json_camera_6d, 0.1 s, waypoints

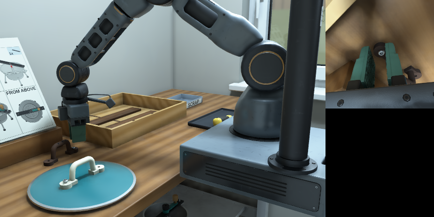R -249 81 982, 0 97 26, 45 23 -86, 19. Base. Camera 368, -1 -97 -25
{"arm": {"position": [-0.249, 0.081, 0.982], "rotation": [0.892, -0.114, 0.436, 0.451, 0.234, -0.861], "gripper": 0.019}, "base": [0.000, 0.000, 0.000]}

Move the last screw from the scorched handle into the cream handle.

{"arm": {"position": [-0.251, 0.098, 0.986], "rotation": [0.890, -0.120, 0.440, 0.456, 0.229, -0.860], "gripper": 0.019}, "base": [0.000, 0.000, 0.000]}
